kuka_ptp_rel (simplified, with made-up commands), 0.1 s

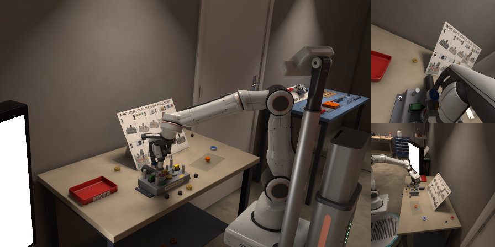R joints -33 2 112 -59 66 68, 558 187 89, 0 0 -100, 84 -54 0, 18, tips 24 39 154, 24 94 156, 9 64 89, -14 61 80, -31 60 72. Torso joints 355. Base. Camera -326 1218 794, 55 -77 -34, -80 -60 6

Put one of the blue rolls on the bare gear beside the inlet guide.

GRIP(3.0)
